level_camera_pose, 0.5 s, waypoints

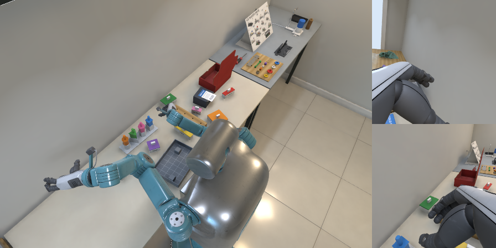R -104 1125 956, -60 74 30, 47 2 88, 33, tips 15 23 125, 21 71 126, 4 71 125. L -424 837 417, -58 53 62, 73 0 68, 96, tips 15 12 123, 21 -106 124, 4 -106 125. Base. Camera 1381, 3 79 61, 100 -3 0
R474781489440574530547502588033t500500500i500500500m500500500 L394709354442553562573500568096t500500500i500500500m500500500 B500500500

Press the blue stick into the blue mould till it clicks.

done
